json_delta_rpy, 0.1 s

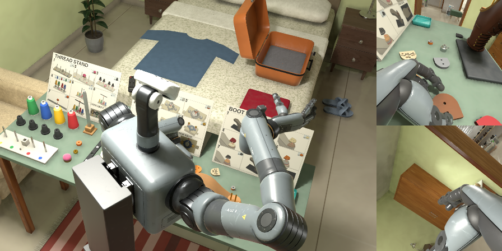R 505 -152 711, 80 60 4, 60 -80 -2, 96, tips 17 -13 122, 29 106 123, 6 107 125, -18 107 121. L 415 259 30, -59 -46 -67, -70 71 13, 25, tips 17 -17 123, 26 -75 125, 6 -44 75, -13 -40 67. Base. Camera -402 -667 1498, 49 54 -69, 78 -63 6

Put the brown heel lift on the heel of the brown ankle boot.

{"left": {"position": {"x": -0.9, "y": -0.7, "z": -1.1}}}
